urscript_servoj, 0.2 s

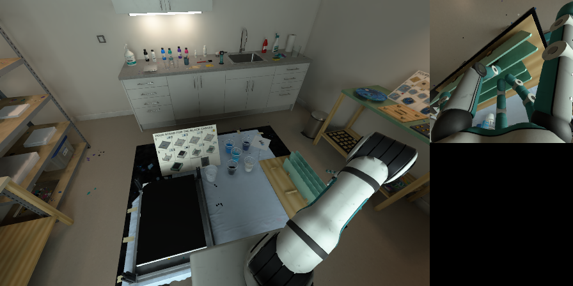R joints 66 53 80 0 47 -156, 320 -572 158, 0 0 -100, 0 100 0, 14, tips 0 -15 147, 111 -36 131, 9 12 147, -9 12 147, -113 -37 129. Torso joints 771. Base. Camera 22 163 962, 70 -16 -70, -23 -97 0
servoj([1.1455, 0.9237, 1.4021, 0.0012, 0.8157, -2.7198])
rq_move(232)
set_thumb([0.000, -0.015, 0.147])
set_index([0.111, -0.036, 0.131])
set_middle([0.009, 0.012, 0.147])
set_ring([-0.009, 0.012, 0.147])
set_little([-0.113, -0.037, 0.129])
set_torso([0.771])
set_base([0.000, 0.000, 0.0000])

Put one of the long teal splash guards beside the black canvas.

servoj([1.1455, 0.9230, 1.4033, 0.0016, 0.8146, -2.7201])
rq_move(231)
set_thumb([0.000, -0.015, 0.146])
set_index([0.113, -0.037, 0.129])
set_middle([0.009, 0.012, 0.146])
set_ring([-0.009, 0.013, 0.147])
set_base([0.014, -0.012, 0.0005])
